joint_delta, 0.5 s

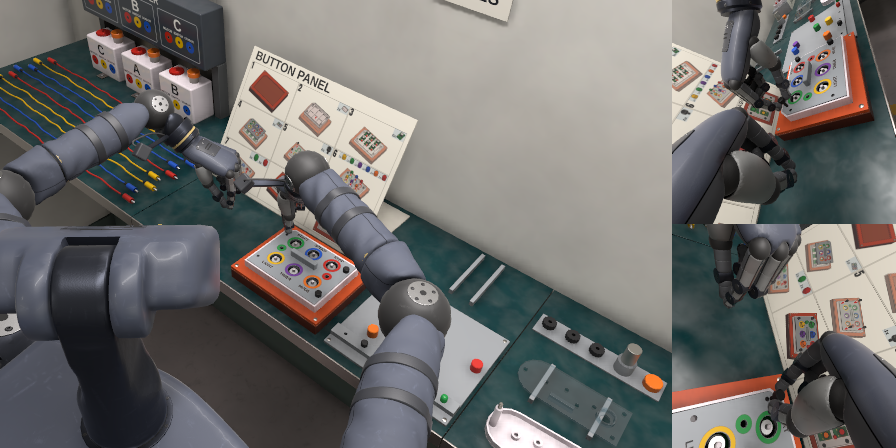R joints 88 -10 -85 53 71 -59 25, 617 200 927, -1 0 -100, 75 67 0, 2, tips 15 34 124, 16 58 125, 6 44 69, -10 41 61, -22 40 55. L joints 79 58 -74 68 125 -75 -69, 595 330 931, 5 -17 -98, -28 94 -18, 0, tips 14 -42 124, 17 -53 126, 6 -43 69, -10 -41 61, -21 -40 55. Torso joints 613. Camera -136 -293 1724, 67 34 -66, 51 -86 6

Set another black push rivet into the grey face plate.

R495502491509483509513498t500503499i500497499m500500500r500500500l500500500 Lt501497499i501503499m500500501r500500500l500500500
